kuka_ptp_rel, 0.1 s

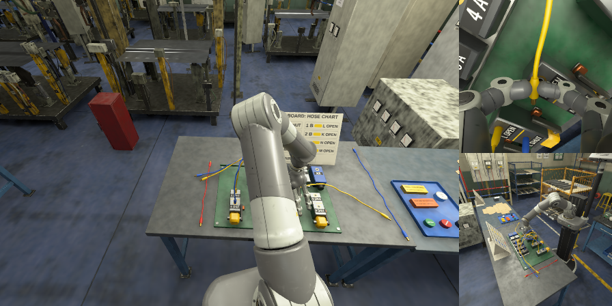R joints -2 55 -42 106 38 53 79, 498 -261 66, -5 4 -100, -96 -29 4, 5, tips 0 -17 157, 30 113 166, 0 12 159, -30 114 165. Torso joints 893. Base. Head -13 45. Camera 19 138 905, 69 -16 -71, -22 -97 0

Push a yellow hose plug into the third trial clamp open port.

GRIP(0.0)
SET_thumb({thumb_x 0.0, thumb_y -1.6, thumb_z 1.9})
SET_index({index_x 0.0, index_y -2.4, index_z 1.9})
SET_middle({middle_x 0.0, middle_y 2.6, middle_z 3.0})
SET_ring({ring_x 0.0, ring_y -2.2, ring_z 1.7})
